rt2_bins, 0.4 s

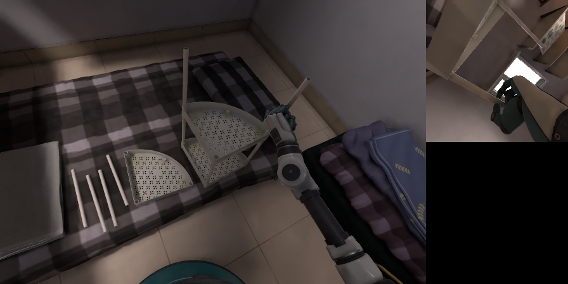R 619 -423 561, 66 -75 2, 75 66 9, 1, tips 17 36 105, 19 58 107, 6 45 62, -10 43 57, -21 38 54. Base. Head -17 32. Camera 313 -29 1018, 44 -25 -86, -26 -96 15

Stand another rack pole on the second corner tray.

0 128 128 117 129 130 128 255 128 128 128 128 128 128 128 128 128 128 128 128 128 128 128 128 128 128 128 128
